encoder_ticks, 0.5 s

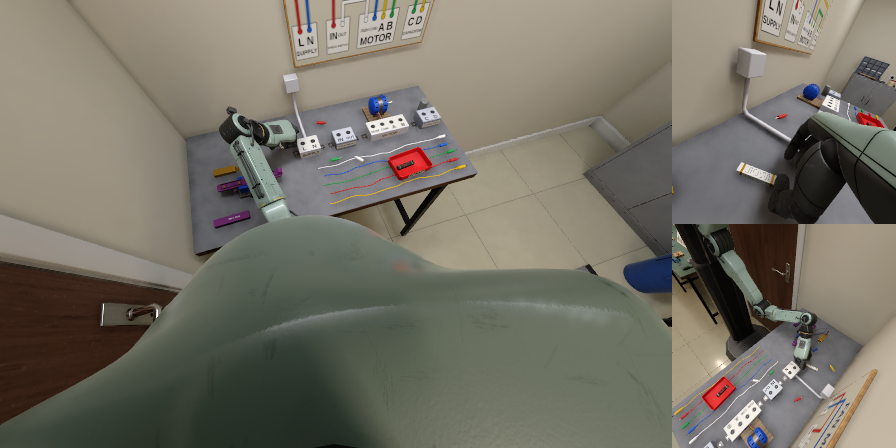R joints -12 30 83 -40 -92 85, 751 9 835, 32 1 -95, 23 -97 6, 14, tips 22 33 128, 23 80 130, 8 53 90, -13 48 80. Torso joints 557. Base. Camera 87 -15 1512, 38 -11 -92, -27 -96 0
1908,2390,2996,1591,996,3015,14,22,33,128,23,80,130,8,53,90,-13,48,80,557,0,0,2048

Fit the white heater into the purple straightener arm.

1903,2393,2981,1592,1004,3026,15,22,33,128,23,80,130,8,53,90,-13,49,79,557,0,0,2048
